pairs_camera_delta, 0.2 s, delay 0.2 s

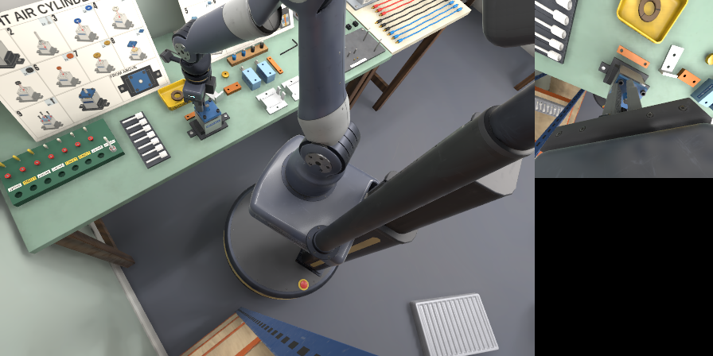R -193 -212 840, -14 39 91, 15 -90 40, 13. Base. Camera 1608, 13 -39 -91

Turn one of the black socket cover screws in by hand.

position x=-20 y=+1 z=-2 rotation rx=+0.1 ry=+0.1 rz=+0.1 grip=-1 | base forward=+0 left=+0 turn_left=+0.0
